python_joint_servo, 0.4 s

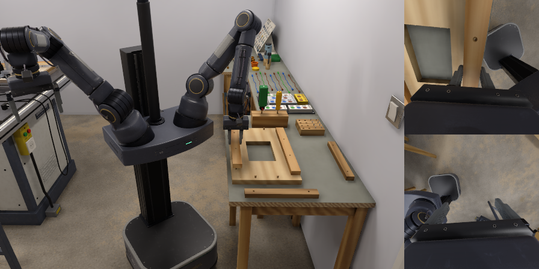R joints -30 -28 -41 91 -39 104 -20, 206 -484 401, 0 0 -100, 0 -100 0, 110. L joints 38 23 28 142 -69 33 16, 267 251 75, -1 0 -100, -58 -81 0, 38. Torso joints 586. Base. Camera 1216 -540 810, -73 47 -49, 55 83 -2
right.servo_j([-0.518, -0.493, -0.713, 1.587, -0.686, 1.815, -0.356])
right.gripper.move(0.110)
left.servo_j([0.662, 0.401, 0.494, 2.479, -1.201, 0.576, 0.287])
left.gripper.move(0.038)
torso.move(0.586)
base.move(0.000, 0.000, 0.000)

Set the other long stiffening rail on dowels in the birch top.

left.servo_j([0.635, 0.428, 0.480, 2.477, -1.241, 0.573, 0.347])
left.gripper.move(0.028)
